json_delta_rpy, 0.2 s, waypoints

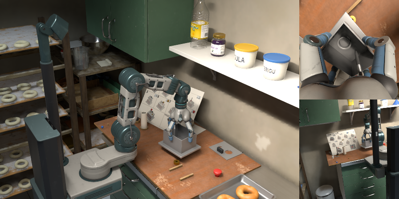R 540 -23 136, 1 0 -100, -12 99 0, 133, tips 0 -76 157, 61 0 158, 0 77 158, -61 0 158. Base. Camera -459 -1307 1117, 48 76 -43, 85 -53 0

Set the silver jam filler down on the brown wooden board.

{"arm": {"position": {"x": -19.2, "y": 40.9, "z": 8.7}, "rotation": {"roll": 0.2, "pitch": 0.1, "yaw": 0.2}, "grip": 0.74, "thumb": {"thumb_x": 0.0, "thumb_y": 28.6, "thumb_z": 0.1}, "index": {"index_x": -36.0, "index_y": 0.0, "index_z": -7.1}, "middle": {"middle_x": 0.0, "middle_y": -44.2, "middle_z": -3.0}, "ring": {"ring_x": 35.1, "ring_y": 0.0, "ring_z": -7.0}}, "base": {"forward": 0.1, "left": 0.0, "turn_left": 0.0}}
